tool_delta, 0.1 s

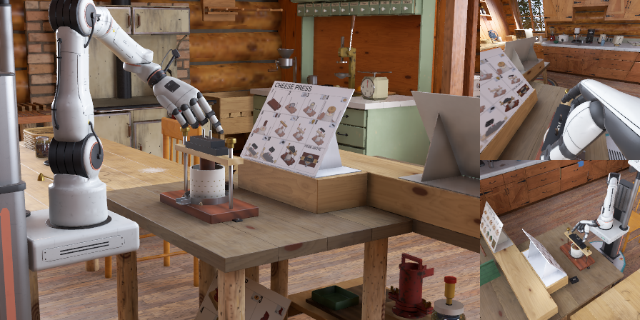R -106 303 2190, 47 83 30, 54 0 -84, 88, tips 22 -7 177, 22 144 178, 9 61 105, -14 57 93, -30 56 85. Base. Camera 567, 0 18 98, 100 0 0

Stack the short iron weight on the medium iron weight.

R530475494500500500485t500511500i500489501m500500499r500501499l501500500 B500500500
